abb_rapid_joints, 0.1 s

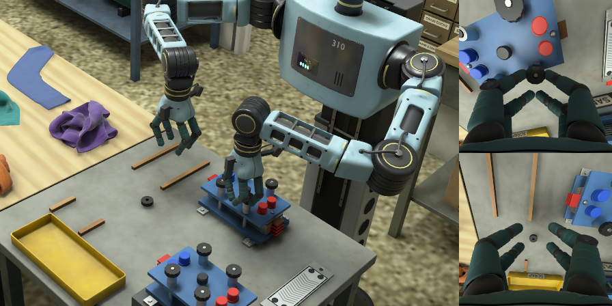R joints 85 48 -85 109 -93 92 144, 449 -168 145, 0 0 -100, -13 99 0, 38, tips 18 -27 130, 19 27 131, -19 26 131, -19 -27 131. L joints 70 25 -74 99 -107 99 140, 450 54 113, 0 0 -100, 33 94 0, 23, tips 18 19 131, 19 -20 131, -19 -9 128, -19 8 127. Torso joints 744. Base. Camera 1442 819 1125, -63 -52 -58, -68 73 9
T_ROB_R: MoveAbsJ [84.9,47.6,-85.1,109.0,-92.9,92.3,143.8], vmax, fine, tool0;
T_ROB_R: g_MoveTo 37.5;
T_ROB_R: Set_thumb [18.0,-26.6,130.4];
T_ROB_R: Set_index [18.6,27.2,130.7];
T_ROB_R: Set_middle [-18.6,26.4,130.9];
T_ROB_R: Set_ring [-18.6,-26.9,130.7];
T_ROB_L: MoveAbsJ [70.4,25.2,-74.2,98.6,-106.6,99.3,140.2], vmax, fine, tool0;
T_ROB_L: g_MoveTo 23.0;
T_ROB_L: Set_thumb [18.2,19.5,131.0];
T_ROB_L: Set_index [18.6,-19.7,131.4];
T_ROB_L: Set_middle [-18.6,-8.6,127.7];
T_ROB_L: Set_ring [-18.6,7.8,127.5];
Set_torso [744.3];
Set_base [0.0,0.0,0.0];

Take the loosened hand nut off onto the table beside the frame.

T_ROB_R: g_MoveTo 37.7;
T_ROB_R: Set_thumb [18.0,-27.3,130.4];
T_ROB_R: Set_index [18.6,27.7,130.6];
T_ROB_R: Set_middle [-18.6,26.0,130.8];
T_ROB_R: Set_ring [-18.6,-26.1,130.9];
T_ROB_L: MoveAbsJ [68.6,26.1,-71.9,99.2,-107.8,100.7,163.9], vmax, fine, tool0;
T_ROB_L: g_MoveTo 8.4;
T_ROB_L: Set_thumb [18.2,13.5,129.0];
T_ROB_L: Set_index [19.6,-9.7,128.4];
T_ROB_L: Set_middle [-18.6,-11.6,128.7];
T_ROB_L: Set_ring [-18.6,10.8,128.5];
Set_base [-0.1,0.1,0.0];
